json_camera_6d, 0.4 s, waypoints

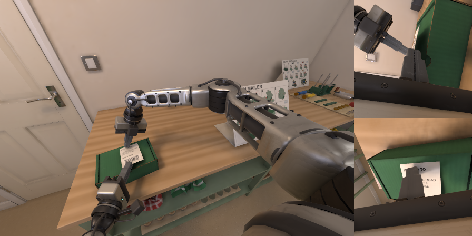R -212 111 504, -33 86 39, 82 5 57, 0. L -175 174 427, 4 -52 85, 1 85 52, 0. Base. Head -29 35. Camera 484, 0 -81 -58
{"right": {"position": [-0.212, 0.111, 0.504], "rotation": [-0.466, -0.510, 0.723, 0.821, 0.054, 0.568], "gripper": 0.000}, "left": {"position": [-0.175, 0.174, 0.427], "rotation": [0.999, 0.017, -0.039, 0.005, 0.855, 0.519], "gripper": 0.000}, "base": [0.000, 0.000, 0.000], "head": [-0.500, 0.619]}

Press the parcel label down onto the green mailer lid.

{"right": {"position": [-0.212, 0.123, 0.512], "rotation": [-0.468, -0.511, 0.721, 0.820, 0.054, 0.570], "gripper": 0.000}, "left": {"position": [-0.176, 0.175, 0.426], "rotation": [0.999, 0.017, -0.038, 0.005, 0.855, 0.519], "gripper": 0.000}, "base": [0.000, 0.000, 0.000], "head": [-0.500, 0.619]}
